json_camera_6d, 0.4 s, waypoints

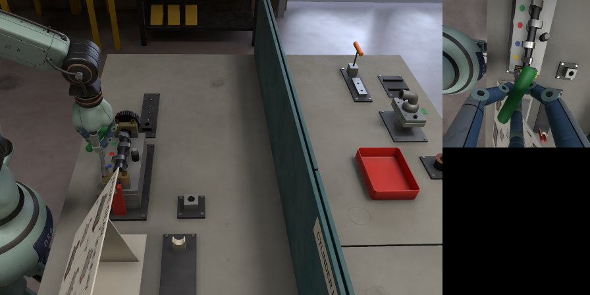R -305 -6 1067, -7 67 74, 93 30 -19, 4, tips 0 -12 147, 9 6 146, -5 4 146. Base. Camera 977, 3 -73 -68
{"arm": {"position": [-0.305, -0.006, 1.067], "rotation": [0.348, -0.677, 0.649, 0.935, 0.303, -0.186], "gripper": 0.004, "thumb": [0.000, -0.012, 0.147], "index": [0.009, 0.006, 0.146], "middle": [-0.005, 0.004, 0.146]}, "base": [0.000, 0.000, 0.000]}

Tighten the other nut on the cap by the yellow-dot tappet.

{"arm": {"position": [-0.308, -0.007, 1.068], "rotation": [0.961, -0.214, 0.175, 0.276, 0.704, -0.654], "gripper": 0.000, "thumb": [0.001, 0.003, 0.139], "index": [0.000, -0.007, 0.139], "middle": [-0.001, 0.001, 0.144]}, "base": [0.000, 0.000, 0.000]}
